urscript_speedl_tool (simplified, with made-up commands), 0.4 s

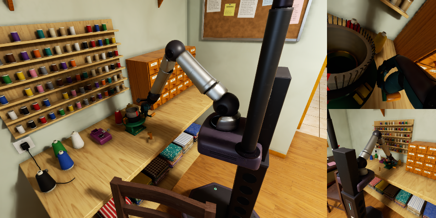R -184 634 1059, -13 99 -3, -50 -4 87, 12, tips 12 35 123, 25 62 126, 5 63 125, -10 43 56, -22 42 51. Base. Camera 708, -3 49 87, 100 7 0

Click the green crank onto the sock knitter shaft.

speedl(in_tool([0.021, -0.009, 0.002, 0.00, 0.00, 0.00]), a=5)
rq_move(255)
set_thumb([0.000, 0.004, -0.005])
set_index([0.003, 0.009, 0.005])
set_middle([0.001, -0.005, -0.004])
set_ring([0.000, 0.000, 0.000])
set_little([0.000, 0.000, 0.000])
set_base([0.000, 0.000, -0.002])
